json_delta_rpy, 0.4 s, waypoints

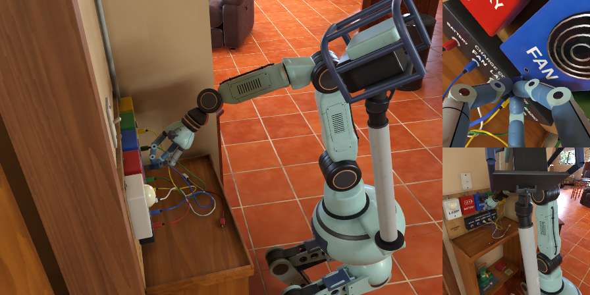R 593 -16 218, 75 13 -65, 33 -92 20, 5, tips 0 -13 146, 4 2 144, -11 7 146. Base. Camera 589 1074 966, -15 -82 -55, -98 21 -5

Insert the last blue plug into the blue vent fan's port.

{"arm": {"position": {"x": 4.2, "y": 1.4, "z": -1.4}, "rotation": {"roll": 0.3, "pitch": -2.3, "yaw": -0.7}, "grip": 0.00, "thumb": {"thumb_x": -1.0, "thumb_y": 15.1, "thumb_z": -8.0}, "index": {"index_x": -0.8, "index_y": -1.0, "index_z": -0.4}, "middle": {"middle_x": 15.9, "middle_y": -17.0, "middle_z": -13.0}}}
